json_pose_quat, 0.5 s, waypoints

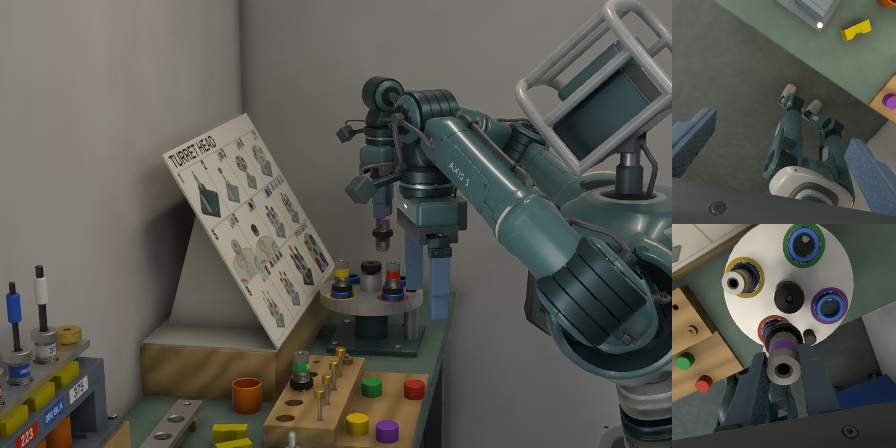R 429 -359 1239, 0 1 -100, -23 -97 -1, 25. L 279 320 1293, -1 0 -100, 34 -94 0, 110. Base. Camera 152 1551 1670, 18 -96 -23, -98 -18 -1
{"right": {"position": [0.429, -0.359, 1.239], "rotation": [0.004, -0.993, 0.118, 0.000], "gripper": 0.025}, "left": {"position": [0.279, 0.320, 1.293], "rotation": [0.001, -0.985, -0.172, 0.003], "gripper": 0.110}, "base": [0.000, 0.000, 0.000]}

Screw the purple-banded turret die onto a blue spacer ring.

{"right": {"position": [0.407, -0.424, 1.202], "rotation": [0.003, -1.000, 0.014, 0.000], "gripper": 0.016}, "left": {"position": [0.280, 0.319, 1.293]}}
